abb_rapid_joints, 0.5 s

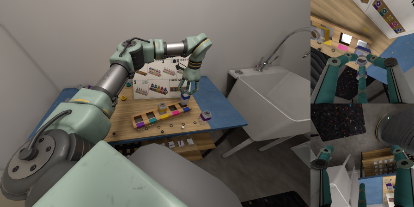R joints -7 112 22 118 -101 113 87, 334 -421 278, 0 0 -100, 0 100 0, 142, tips 0 -82 147, 71 41 147, -71 41 147. L joints 97 24 -92 76 -120 112 32, 581 133 167, 0 -1 -100, 96 28 0, 25, tips 0 20 146, 19 -10 146, -17 -10 146. Torso joints 344. Base. Head 32 47. Camera 92 40 558, 57 37 -73, 54 -84 0
T_ROB_R: MoveAbsJ [-6.5,112.1,22.2,117.6,-100.6,112.7,87.0], vmax, fine, tool0;
T_ROB_R: g_MoveTo 142.1;
T_ROB_R: Set_thumb [0.0,-81.9,146.7];
T_ROB_R: Set_index [70.7,40.8,146.7];
T_ROB_R: Set_middle [-70.7,40.8,146.7];
T_ROB_L: MoveAbsJ [97.4,24.0,-92.2,76.2,-120.1,112.1,31.5], vmax, fine, tool0;
T_ROB_L: g_MoveTo 24.9;
T_ROB_L: Set_thumb [0.0,20.0,146.4];
T_ROB_L: Set_index [19.1,-10.1,146.0];
T_ROB_L: Set_middle [-17.1,-9.9,146.5];
Set_torso [343.8];
Set_base [0.0,0.0,0.0];
Set_head [32.4,47.0];

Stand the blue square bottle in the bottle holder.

T_ROB_L: MoveAbsJ [96.0,24.6,-91.6,76.7,-120.2,111.0,32.9], vmax, fine, tool0;
T_ROB_L: g_MoveTo 9.5;
T_ROB_L: Set_thumb [0.0,13.5,144.0];
T_ROB_L: Set_index [11.6,-6.5,143.0];
T_ROB_L: Set_middle [-8.4,-3.5,142.2];
